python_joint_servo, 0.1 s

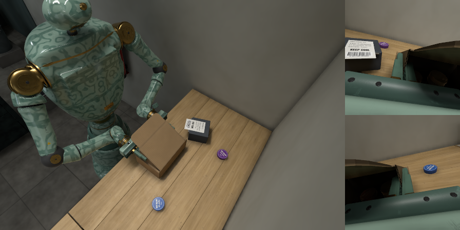R joints 39 25 -91 98 -28 -95 -48, 479 -70 112, 100 4 -4, 4 -100 1, 2. L joints 30 34 -81 103 -36 -89 -48, 474 145 110, 100 3 -3, 3 -100 0, 2. Torso joints 364. Base. Camera 809 -326 977, -36 50 -79, 78 62 4
right.servo_j([0.676, 0.433, -1.592, 1.714, -0.496, -1.656, -0.831])
right.gripper.move(0.002)
left.servo_j([0.520, 0.598, -1.413, 1.802, -0.634, -1.556, -0.845])
left.gripper.move(0.002)
torso.move(0.364)
base.move(0.000, 0.000, 0.000)

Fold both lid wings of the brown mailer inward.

right.servo_j([0.719, 0.467, -1.511, 1.856, -0.229, -1.632, -1.020])
right.gripper.move(0.000)
left.servo_j([0.580, 0.640, -1.371, 1.953, -0.334, -1.550, -1.028])
left.gripper.move(0.000)
